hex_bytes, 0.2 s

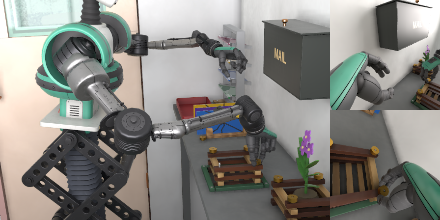R 257 557 1249, -1 100 -1, 54 1 84, 19, tips 15 31 124, 24 63 126, 7 66 125, -9 40 62, -21 40 56. L 237 350 1589, 6 71 -71, -83 43 36, 32, tips 15 -23 124, 24 -71 125, 6 -70 125, -10 -40 66, -21 -39 59. Base. Camera 641, -1 29 96, 100 4 0

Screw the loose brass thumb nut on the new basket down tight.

8008008007F57F8C84F7580A8247EF7F77F17F47F47E07F07F48007E07FB7FD7ED800800800800800800AA5800800800800800800800800800800800800800800800800800800
